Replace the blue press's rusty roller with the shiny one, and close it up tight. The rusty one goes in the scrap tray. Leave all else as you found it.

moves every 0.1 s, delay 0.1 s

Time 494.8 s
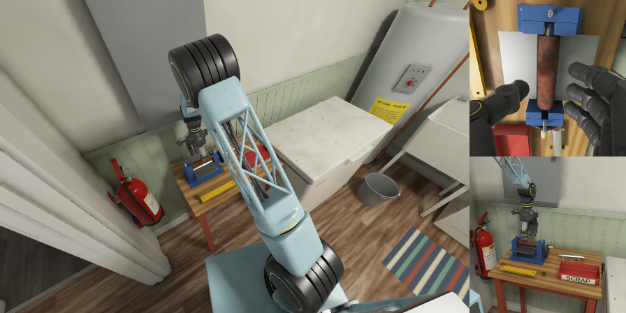C548 R451692423501600500443501582049t500463675i530535678m500535678r470535678e485543346

R500501500
hold
hold
hold
R501505500
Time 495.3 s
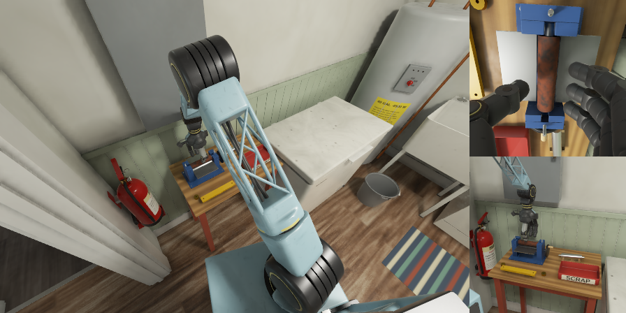C548 R451692423500600500443500582049t500463675i530535678m500535678r470535678e485543346

R501510500
R500516500
R500518500500499500500
R500516501
R500513500
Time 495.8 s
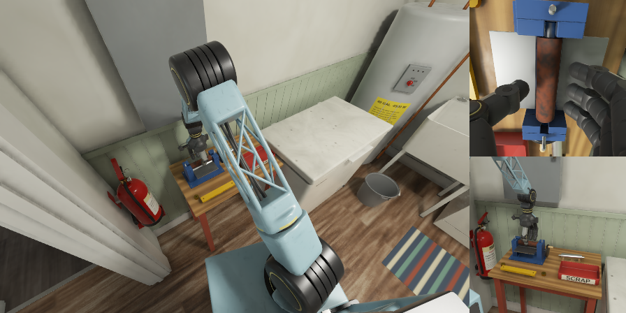C548 R451700423500600500442500582049t500463675i530535678m500535678r470535678e484547349

R500510500
R500508500
R500505500
hold
hold
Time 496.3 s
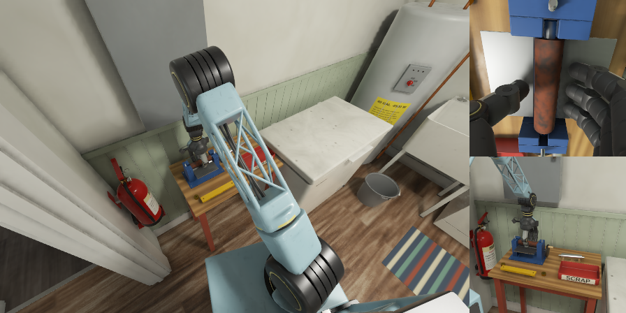C548 R451704423500600500442500582049t500463675i530535678m500535678r470535678e483549351

Rt500501500i500499500m500499500r500499500
Rt500504500i500496500m500495500r500495500
hold
Rt500504500i500496500m500495500r500495500
Rt500504500i500496500m500496500r500495500
Rt500504500i500496500m500496500r500495500
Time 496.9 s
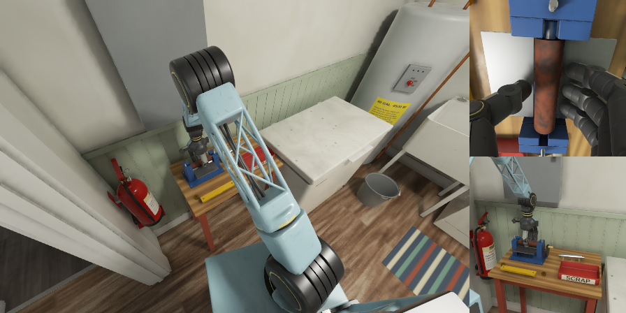C548 R451704423500600500442500582039t500467675i530530678m500529678r470529678e483549351

Rt500504500i500496500m500496500r500495500
Rt500504500i500496500m500496500r500495500
Rt500504500i500496500m500496500r500496500
Rt500504500i500496500m500496500r500495500
Rt500499500i500496500m500496500r500501500
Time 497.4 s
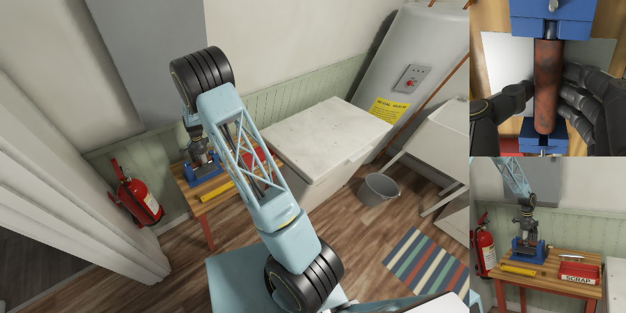C548 R451704423500600500442500582029t500472676i530524678m500524678r470523678e483549351

Rt500500501i500501500m500501500r500499500
Rt500512496i500495498m500495498r500494498
Rt500525490i500489496m500489496r500487495
Rt500532485i500483494m500483494r500483494
Rt500530486r500483494
hold
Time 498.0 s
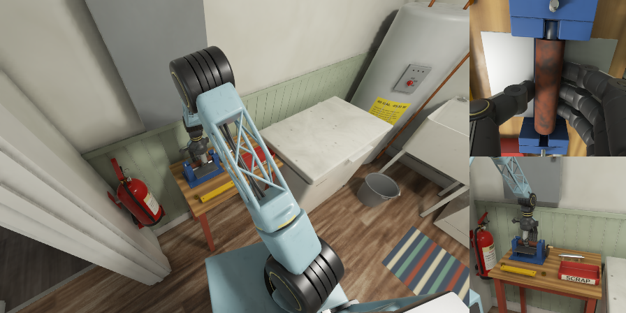C548 R451704423500600500442500582025t500474675i530523677m500523677r470522678e483549351

Rm500483494r500482494
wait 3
R500492500
R500483500
R502469500
R505459500
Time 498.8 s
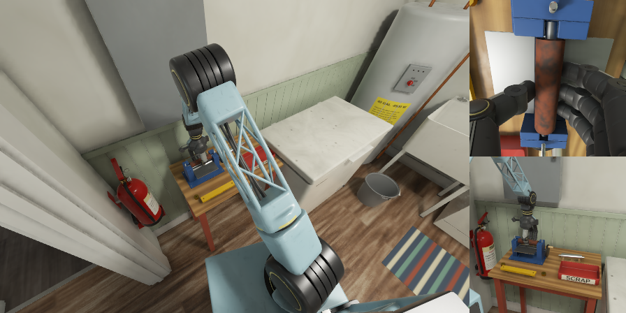C548 R452698423500600500442500582025t500474675i530523677m500522677r470522678e485545348

R518455500
R533462500
R545479500
R551495500
R552504501
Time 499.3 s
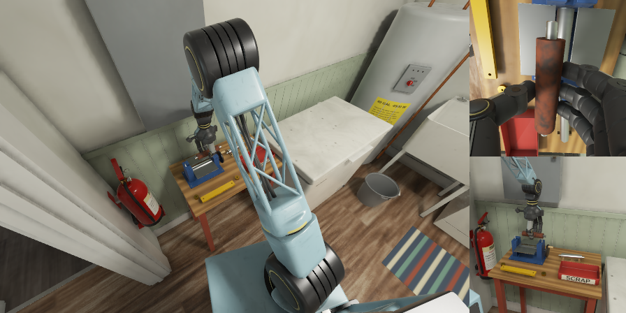C548 R470684423500600500442500582025t500474675i530523677m500522677r470522678e497534344

R553506501500499500500e521496507
R553506502
R552506505
R551507510
R550508514
